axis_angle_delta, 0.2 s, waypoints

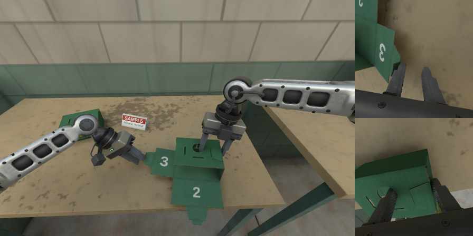R 414 -80 113, -17 17 -97, -3 -99 -17, 61. L 395 170 48, 1 -62 -78, -1 78 -62, 28. Base. Camera 124 8 490, 75 7 -65, 9 -100 0

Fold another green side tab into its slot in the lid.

right position: 0.0 0.2 -1.4; rotation: 0.98 0.05 0.19 0.7; gripper: 5.1
left position: -0.1 -1.7 2.1; rotation: -1.00 -0.03 0.00 3.8; gripper: 2.9
base: 0.0 0.0 0.0
